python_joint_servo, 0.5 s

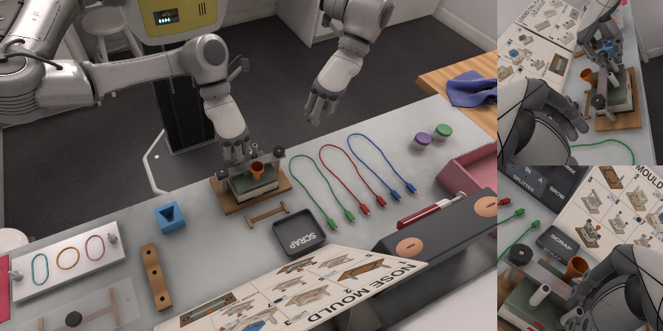R joints 82 43 -87 130 44 -88 108, 560 -22 117, 0 0 -100, 100 1 0, 6, tips 16 38 135, 27 61 136, 7 59 135, -11 43 71. L joints 43 56 -24 126 80 -81 5, 568 193 174, 0 0 -100, -51 86 0, 39, tips 14 -23 134, 25 -79 135, 6 -78 135, -11 -44 71. Torso joints 679. Base. Camera 1002 -201 716, -53 26 -81, 42 91 1
right.servo_j([1.434, 0.751, -1.516, 2.271, 0.773, -1.540, 1.891])
right.gripper.move(0.006)
right.move_thumb(0.016, 0.038, 0.135)
right.move_index(0.027, 0.061, 0.136)
right.move_middle(0.007, 0.059, 0.135)
right.move_ring(-0.011, 0.043, 0.071)
left.servo_j([0.747, 0.983, -0.423, 2.206, 1.393, -1.410, 0.089])
left.gripper.move(0.039)
left.move_thumb(0.014, -0.023, 0.134)
left.move_index(0.025, -0.079, 0.135)
left.move_middle(0.006, -0.078, 0.135)
left.move_ring(-0.011, -0.044, 0.071)
torso.move(0.679)
base.move(0.000, 0.000, 0.000)

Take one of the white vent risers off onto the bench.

right.gripper.move(0.000)
right.move_thumb(0.018, 0.054, 0.129)
right.move_index(0.024, 0.052, 0.133)
right.move_middle(0.007, 0.052, 0.132)
right.move_ring(-0.011, 0.043, 0.067)
left.move_index(0.025, -0.078, 0.136)
left.move_middle(0.006, -0.079, 0.135)
